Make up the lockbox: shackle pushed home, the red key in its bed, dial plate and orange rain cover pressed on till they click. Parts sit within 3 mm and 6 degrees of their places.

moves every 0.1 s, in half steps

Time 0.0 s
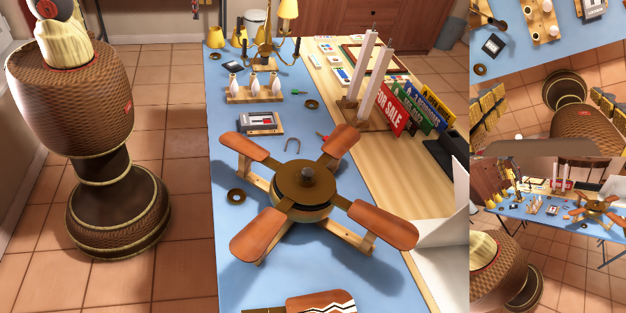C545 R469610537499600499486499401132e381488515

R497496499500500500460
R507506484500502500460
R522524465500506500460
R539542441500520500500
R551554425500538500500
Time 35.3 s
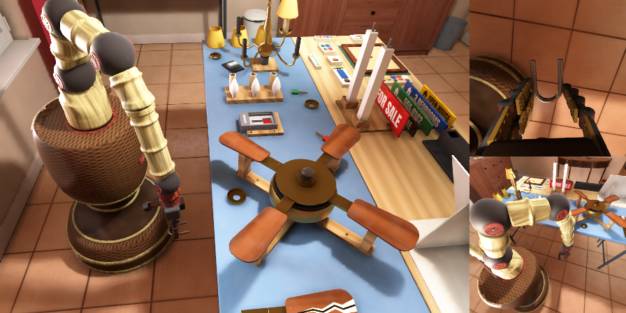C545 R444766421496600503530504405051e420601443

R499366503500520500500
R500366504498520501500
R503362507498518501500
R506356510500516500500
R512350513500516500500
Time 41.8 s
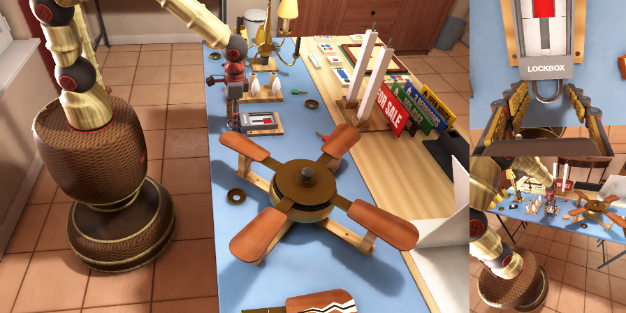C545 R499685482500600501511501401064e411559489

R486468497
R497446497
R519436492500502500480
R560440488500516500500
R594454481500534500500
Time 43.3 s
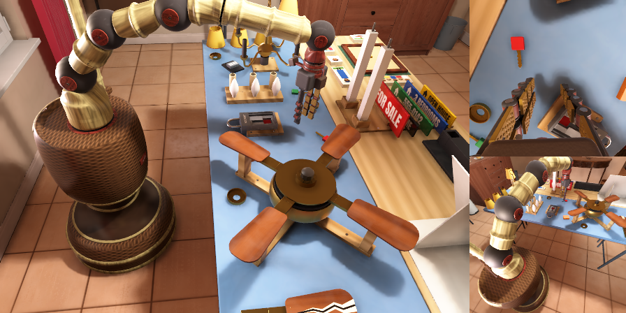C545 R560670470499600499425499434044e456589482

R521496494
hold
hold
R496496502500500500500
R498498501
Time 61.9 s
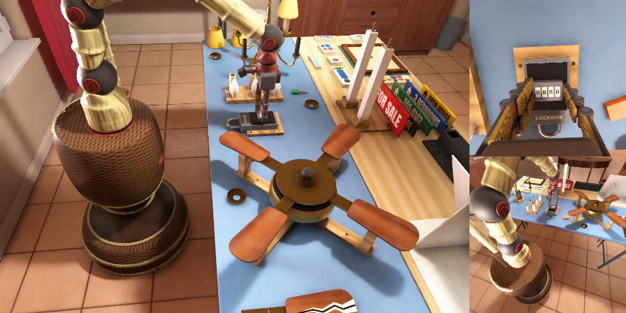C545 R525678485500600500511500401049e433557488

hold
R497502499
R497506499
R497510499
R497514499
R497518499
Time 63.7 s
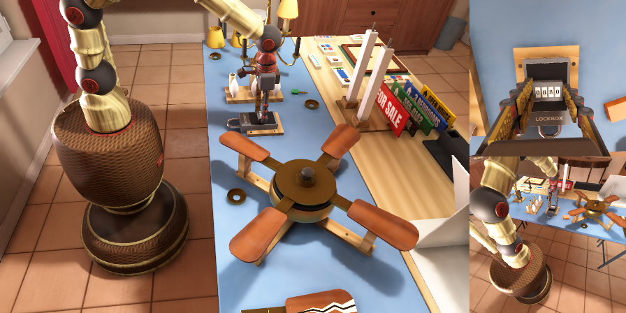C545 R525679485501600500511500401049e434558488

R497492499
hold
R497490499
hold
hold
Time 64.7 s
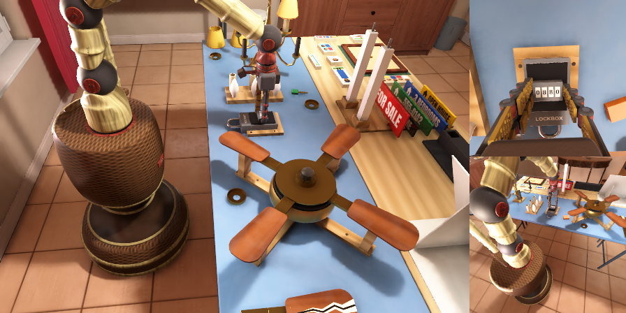C545 R525679485501600500511500401049e433558488

hold
hold
R497498499500500500500
hold
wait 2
R499482498
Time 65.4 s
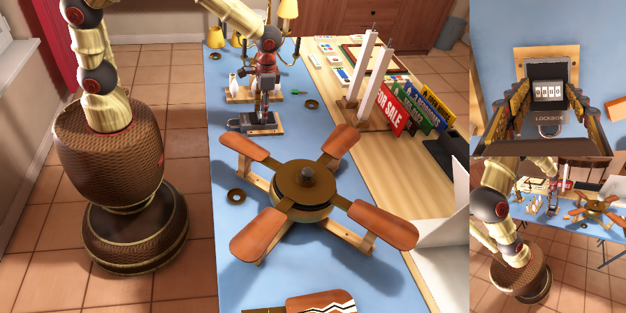C545 R525679485500600500511500401062e433558488

R498466496
R495446489
R488442477500500500512
R482452447500492500500
R473472418500484500500
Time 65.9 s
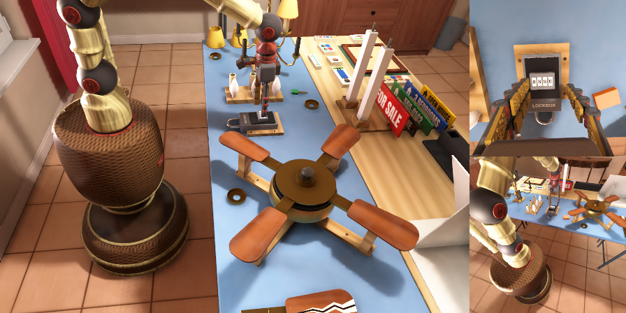C545 R524668480501600500513500401062e428554487

R468494396500476500500
R465508389500470500500
R465520389498468501500
R468524396498470501500
R471528413498476501500
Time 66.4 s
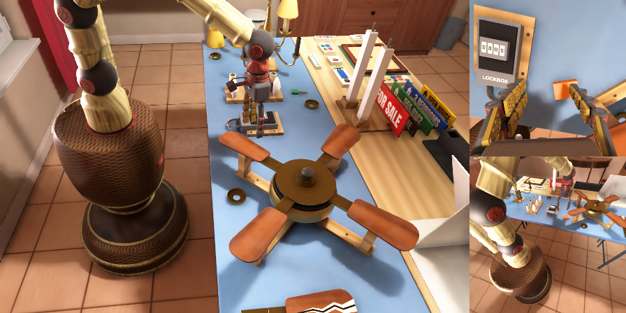C545 R516671454500600501536501407074e425554478

R477532429498482501500
R484534457
R491530478
R497518493497500499500
hold
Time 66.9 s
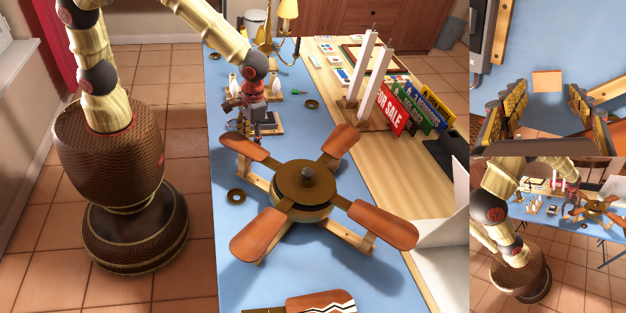C545 R512679443500600501544501410074e427556474

hold
hold
hold
hold
R499498503
hold
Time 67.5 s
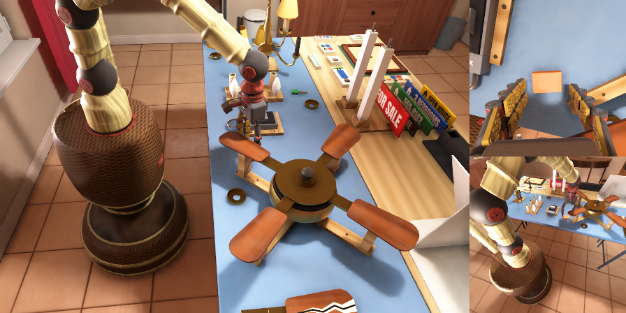C545 R512679444500600500544500410074e427556474

hold
hold
R498512501
R501526502
R501536502
R501532502
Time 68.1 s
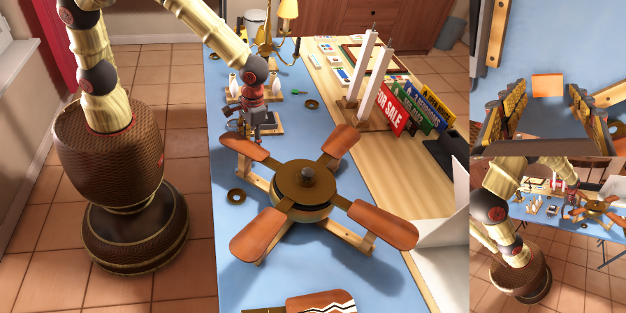C545 R513683444500600500544500410074e429558474

R498524501500498500500
R498516501500498500478
R498506501500500500500
hold
hold
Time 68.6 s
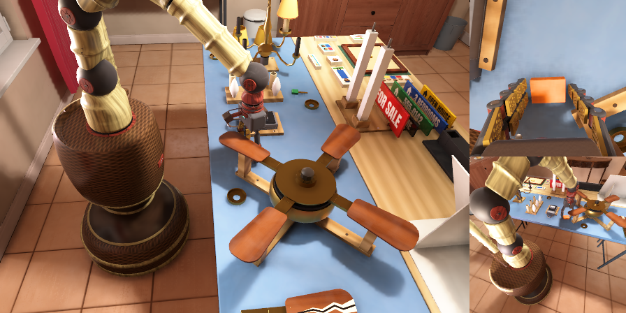C545 R513688444500600500544500410067e431559473

R497496499
hold
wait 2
R498498501500500500493
R498498501500500500504
hold
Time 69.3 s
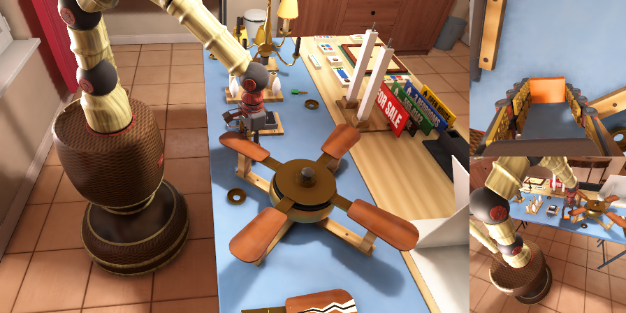C545 R513688444500600500544500410056e431559473

hold
hold
hold
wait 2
R498474501
R500450506500500500490
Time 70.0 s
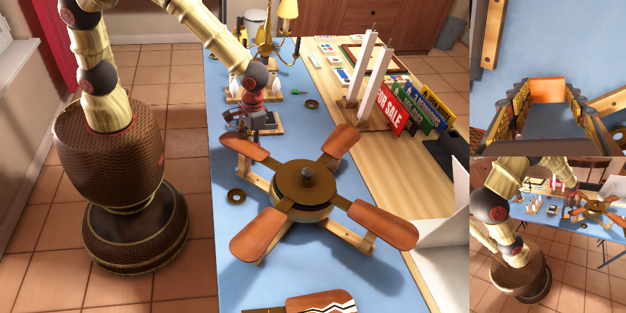C545 R513685444500600500544500410056e430559473

R507426527500506500500
R512422551500512500500
R523430582500522500500
R530442604500528500500
R531460617503532501500
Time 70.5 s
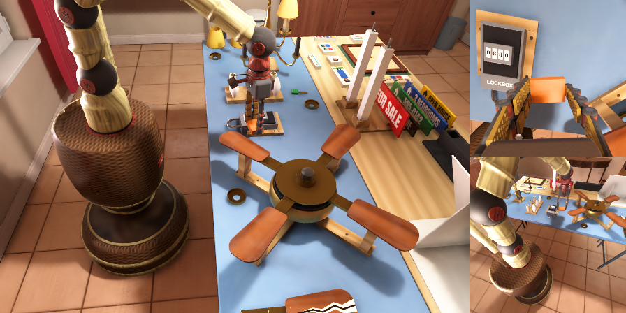C545 R518669462500600499529499404056e425553480

R533470616503532501500
R528486605504526500500
R523498588502520499500
R515510559
R508520531502504499500
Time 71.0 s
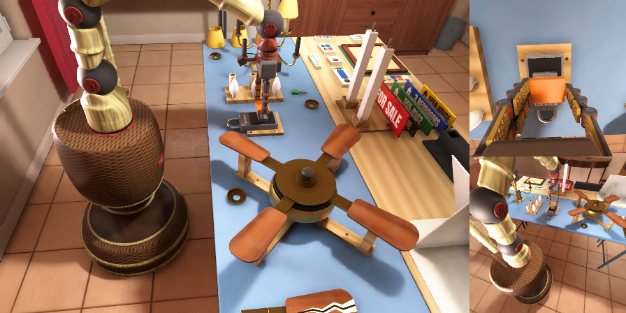C545 R525668484500600499512499401056e429554488

R502518510
hold
hold
hold
hold
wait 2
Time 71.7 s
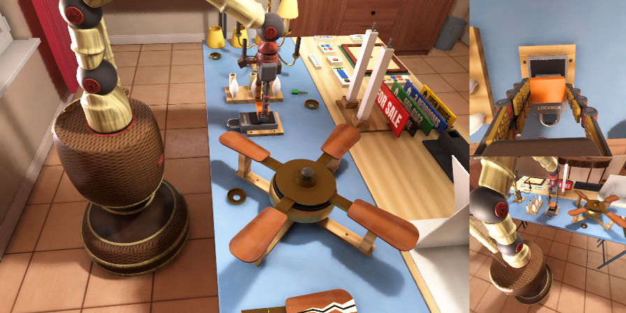C545 R525670485500600500512500401056e430555488

R498496496
hold
hold
hold
R492506501495500487500
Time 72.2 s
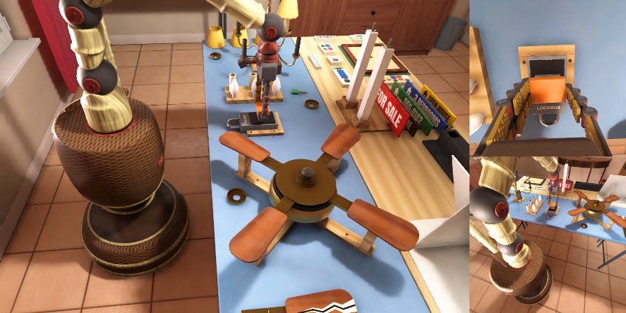C545 R525670485500600500511500401056e430555488

R489514505491502478500
R487516505492502481500
R496510500
R504508494
R510504492
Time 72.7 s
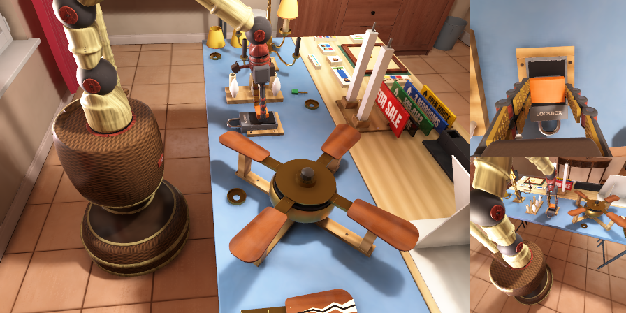C545 R524674485510599495510494401056e425554489

R506498493
R500496496
R498498496501500502500
R498502496502500506500
R499504498506500510500
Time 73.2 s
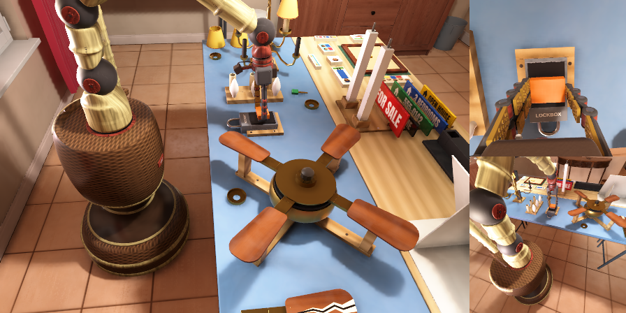C545 R525675485507600497511497401056e428554489

R499506498507500512500
R498504501
hold
R496496500
R497494499500500500500
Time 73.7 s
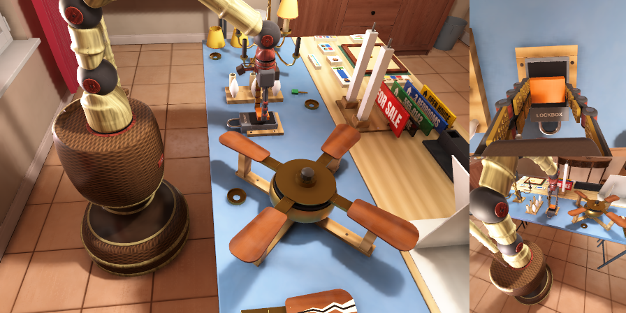C545 R525676485502600500511500401056e431556488

hold
hold
R497500499501500502500
R497504497
R498508496501500502500
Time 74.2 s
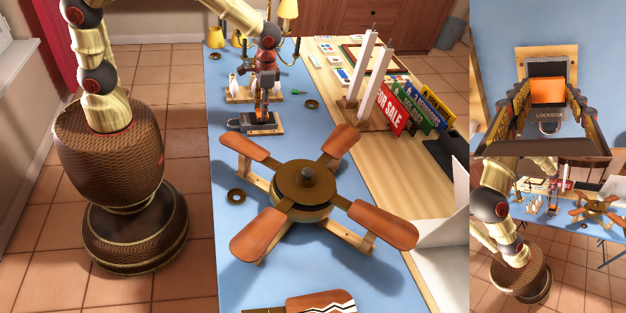C545 R525677485501600500511500401056e432556488

R499510498
R497508499
R497510499
R497514499
R497518499
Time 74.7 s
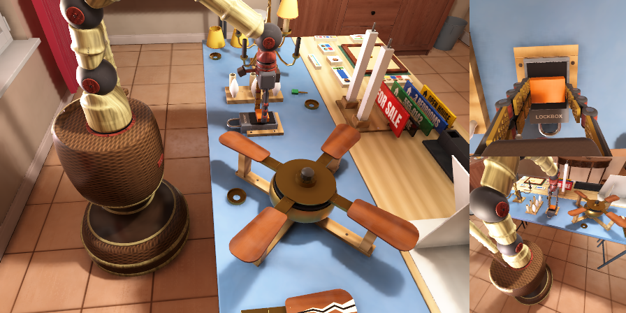C545 R525678485501600500511500401056e433557488

R497524499
R497526499
R497526499
hold
hold
R497516499
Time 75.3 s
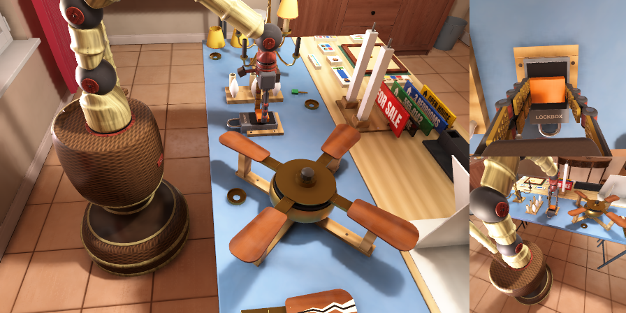C545 R525678485500600500511500401056e434557488

R497508499
R497500499
R496494500
R497492499
hold
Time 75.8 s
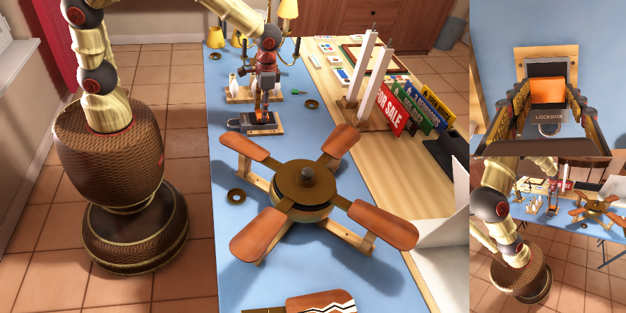C545 R525678485500600500511500401056e433557488

hold
R497494499
R497496499502500499514
R497498499
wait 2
Re506514500
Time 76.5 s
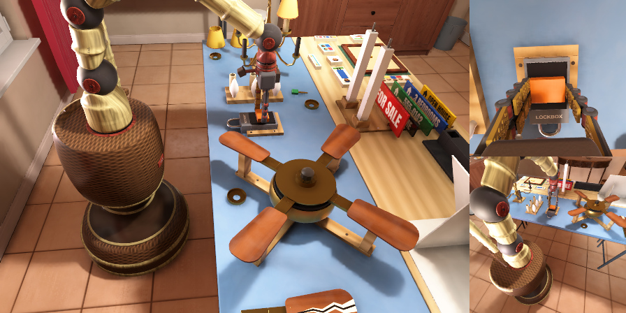C545 R525678485501600500511500401058e433557488

hold
R497496499500500500500
hold
hold
hold
R497484499
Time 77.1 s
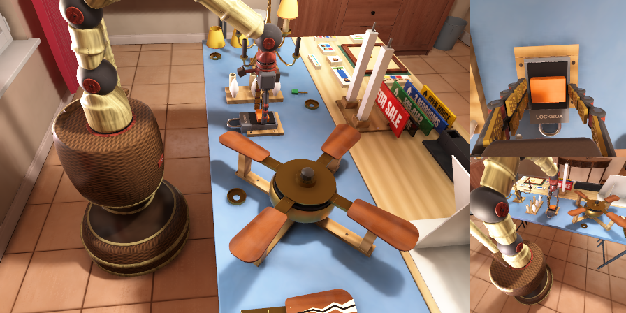C545 R525678485500600500511500401070e433557488

R497466499500500500520
R497442499
R497428497
R497418499
R499416498
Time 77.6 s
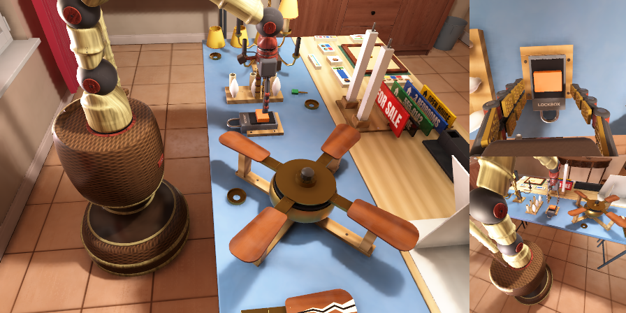C545 R525664485501600500511500401081e427553488

R499428498
R499444498
R497470499
R497486499
hold
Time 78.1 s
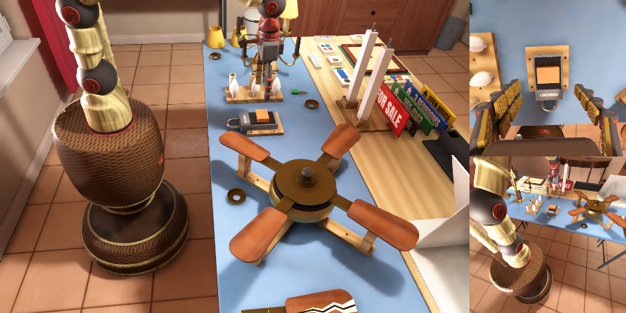C545 R525653485500600500511500401090e424551488

hold
hold
hold
hold
hold
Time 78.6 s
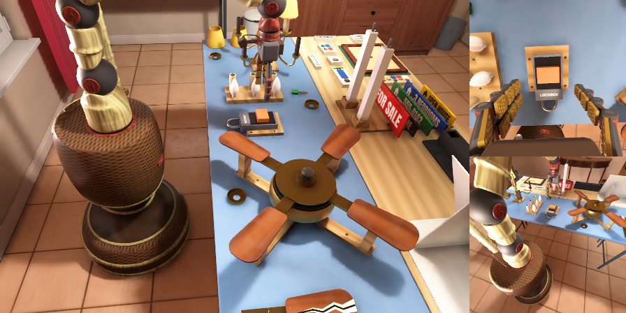C545 R525653485500600500511500401090e425551488

hold
hold
hold
hold
hold
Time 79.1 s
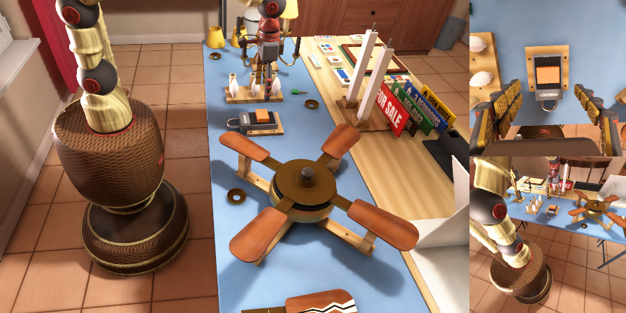C545 R525653485500600500511500401090e425551488

done
